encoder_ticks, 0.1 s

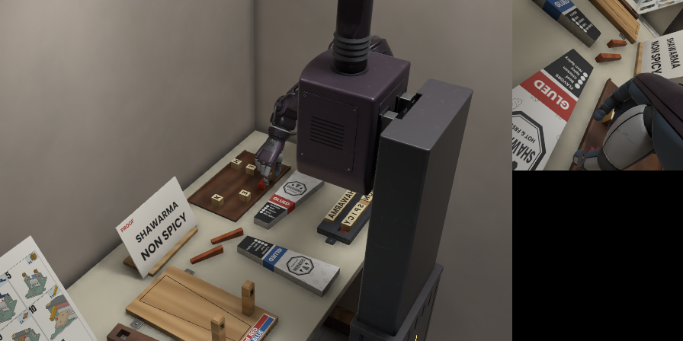R joints 56 58 -108 71 -37 41 66, 380 -290 62, 0 0 -100, 5 100 0, 23, tips 12 14 105, 13 64 105, 6 37 62, -8 34 55, -18 33 50. Torso joints 842. Base. Camera -364 965 1151, 43 -68 -59, -85 -53 -1
2688,2709,819,2859,1627,2517,2800,23,12,14,105,13,64,105,6,37,62,-8,34,55,-18,33,50,842,0,0,2048

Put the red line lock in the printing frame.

2696,2590,841,2643,1617,2705,2681,23,12,14,105,13,64,105,6,37,62,-8,33,55,-18,33,50,842,0,0,2048
